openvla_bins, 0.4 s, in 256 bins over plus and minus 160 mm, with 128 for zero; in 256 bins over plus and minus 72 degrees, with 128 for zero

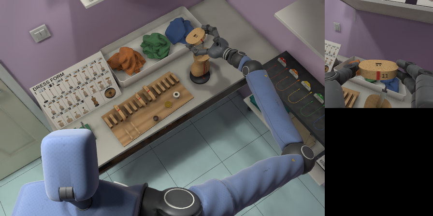R 179 -354 1618, -67 -51 54, 68 -72 16, 95, tips 0 -63 177, 15 56 178, -15 54 178. Base. Camera 1668, -5 -45 -89

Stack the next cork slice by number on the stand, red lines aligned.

155 137 145 133 117 152 135 128 128 128 128 128 128 128 128 128 128 128 128
